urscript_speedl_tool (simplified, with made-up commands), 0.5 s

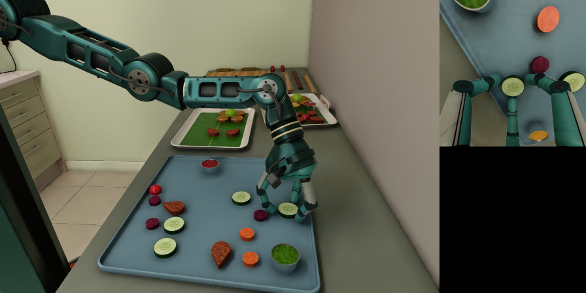R 122 407 494, 0 100 0, -48 0 88, 51, tips 0 -34 153, 29 17 153, -30 17 153. Base. Camera 427, -3 46 89, 100 6 0

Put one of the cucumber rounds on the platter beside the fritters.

speedl(in_tool([0.000, 0.000, 0.003, 0.01, 0.01, 0.00]), a=5)
rq_move(211)
set_thumb([0.000, 0.014, -0.002])
set_index([-0.013, -0.007, -0.003])
set_middle([0.013, -0.009, -0.004])
set_base([0.000, 0.000, 0.000])
